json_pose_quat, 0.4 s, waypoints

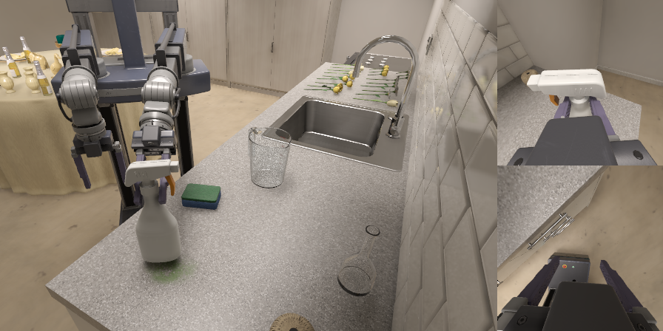R 611 -90 53, 0 0 -100, 0 -100 0, 80. L 863 34 168, 84 -18 -52, -21 -98 0, 32. Camera 1315 77 519, -79 26 -55, 30 95 2
{"right": {"position": [0.611, -0.090, 0.053], "rotation": [0.000, 1.000, 0.000, -0.001], "gripper": 0.080}, "left": {"position": [0.863, 0.034, 0.168], "rotation": [0.052, 0.866, -0.092, 0.489], "gripper": 0.032}}

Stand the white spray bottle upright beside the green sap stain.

{"right": {"rotation": [0.000, 1.000, 0.000, 0.000]}, "left": {"position": [0.873, 0.015, 0.160], "rotation": [0.057, 0.874, -0.108, 0.471], "gripper": 0.025}}
